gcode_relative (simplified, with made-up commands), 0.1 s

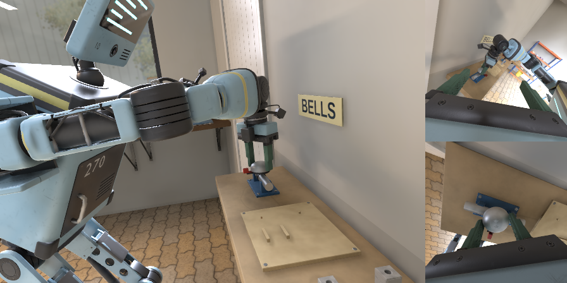R 569 17 72, 1 0 -100, 71 -71 1, 55. L 403 256 267, 51 -84 -19, -76 -55 35, 110. Base. Camera 558 -683 315, -16 96 -23, 98 13 -13

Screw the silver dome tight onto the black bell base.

T1 G91 G1 X0.3 Y-0.2 Z0.0 A0.0 B0.0 C-10.6 S46.3
